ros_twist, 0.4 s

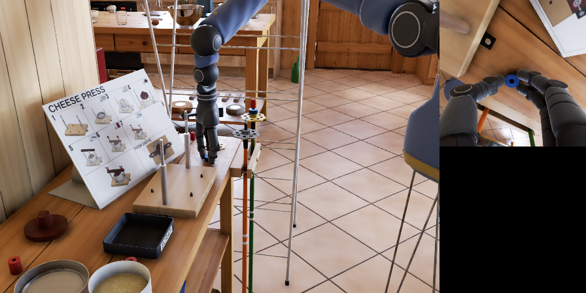R 462 -655 22, -1 0 -100, -16 -99 0, 23, tips 0 -28 176, 15 17 177, -15 18 178. Base. Camera 1031 536 630, -42 -82 -40, -89 46 -1

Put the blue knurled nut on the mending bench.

twist: {linear: {x: 0.000, y: 0.000, z: 0.000}, angular: {x: 0.00, y: 0.00, z: 0.00}}
gripper: {position: 0.056}
thumb: {thumb_x: 0.000, thumb_y: -0.026, thumb_z: 0.002}
index: {index_x: 0.000, index_y: 0.045, index_z: 0.001}
middle: {middle_x: 0.000, middle_y: 0.042, middle_z: -0.001}
cmd_vel: {linear: {x: 0.000, y: 0.000}, angular: {z: 0.000}}
